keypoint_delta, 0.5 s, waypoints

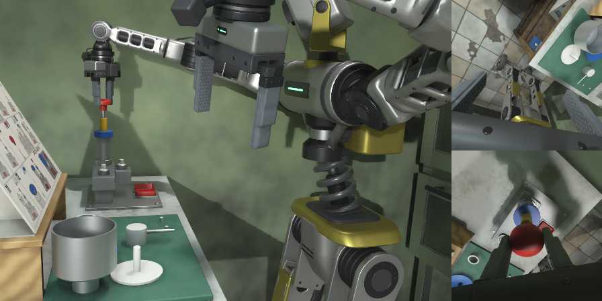R -372 127 1377, 0 100 1, 44 0 90, 44. L 7 65 544, -7 97 24, -59 -24 77, 110. Base. Camera 416, 1 19 98, 100 -4 0

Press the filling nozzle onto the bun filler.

R500498500493500486505502511 L500500500 B500500500
